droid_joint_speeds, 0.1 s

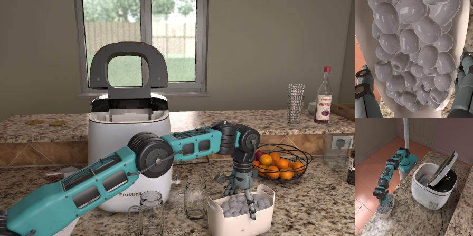R joints 66 62 35 3 82 -88, 283 -613 86, 0 -1 -100, 94 33 -1, 106, tips 0 -64 121, 19 60 122, 0 62 123, -19 62 123. Camera -582 -349 600, 97 -7 -25, -7 -100 0

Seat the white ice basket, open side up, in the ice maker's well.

[0.01, -0.03, -0.09, -0.01, 0.12, 0.00, 0.10, 0.000, 0.000, 0.000, 0.000, 0.000, 0.000, 0.000, 0.000, 0.000, 0.000, 0.000, 0.000]
